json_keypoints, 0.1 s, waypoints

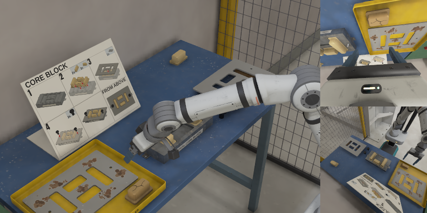R 611 323 167, 50 -3 -86, 5 100 0, 91. Base. Camera -125 1095 1124, 52 -61 -59, -77 -64 -1
{"arm": {"points": [550.1, 326.4, 270.3, 607.7, 267.8, 166.7, 613.4, 378.7, 166.7]}, "base": [0.0, 0.0, 0.000]}

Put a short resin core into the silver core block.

{"arm": {"points": [550.0, 324.8, 270.1, 607.8, 266.3, 166.6, 613.2, 377.2, 166.5]}, "base": [0.0, 1.3, -0.070]}
